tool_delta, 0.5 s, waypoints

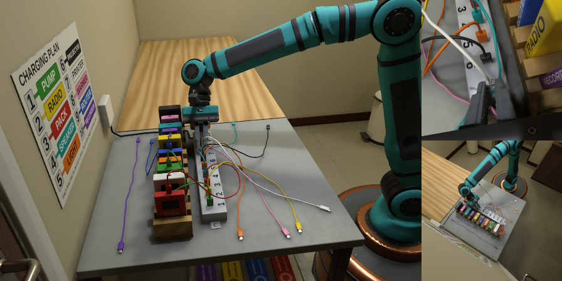R -49 543 842, 3 81 -59, -100 -3 -9, 11. Base. Camera 1399, -2 53 85, 100 4 0

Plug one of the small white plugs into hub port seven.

R498500503500499500489 B501500500
